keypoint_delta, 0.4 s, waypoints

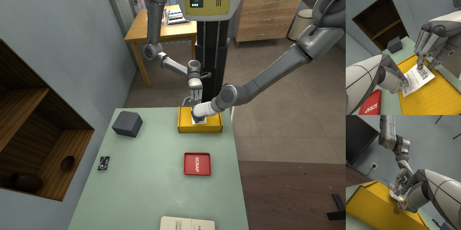R 48 622 525, -3 69 -72, -3 -72 -69, 10, tips 15 32 135, 17 68 136, 7 48 80, -11 44 71. L 44 635 445, -4 99 10, 100 5 -6, 0, tips 18 -46 133, 18 -55 135, 7 -48 68, -11 -47 60. Base. Camera 715, -11 79 60, 99 14 0

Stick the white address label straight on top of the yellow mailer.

R500500508501504503501497497t501500500i500500500m500500500r500500499 L501507499499500501499500501t504470485i507533482m500500500r500500500 B500500500
